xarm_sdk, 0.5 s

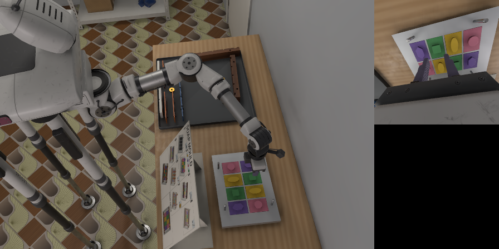R 763 -301 114, 1 0 -100, -14 -99 0, 37. Base. Camera 445 -861 1336, 7 56 -82, 97 -23 -7
arm.set_servo_cartesian([763.1, -300.7, 114.2, 179.9, -0.5, -7.9])
arm.set_gripper_position(285)
base.move(0.0, 0.0, 0.0)

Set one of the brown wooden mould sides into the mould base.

arm.set_servo_cartesian([763.1, -300.7, 113.9, 179.8, -0.5, -7.9])
base.move(18.8, 2.6, 5.1)
